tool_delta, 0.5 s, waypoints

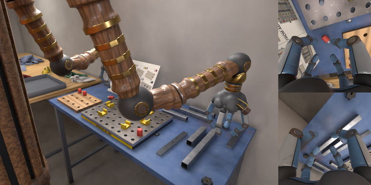R 363 449 665, 0 100 0, -74 0 67, 59, tips 0 -40 179, 39 0 179, 0 40 179, -40 0 179. L -199 480 1271, 0 100 0, -22 0 -98, 61, tips 0 40 179, 41 0 178, 0 -40 179, -41 0 179. Base. Camera 1454, 0 39 92, 100 -1 0

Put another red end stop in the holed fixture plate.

R500500500500500500501t500500500i500500500m500500500r500500500 L500500500500500500634t500567501i595500487m500430500r397500481 B500500500
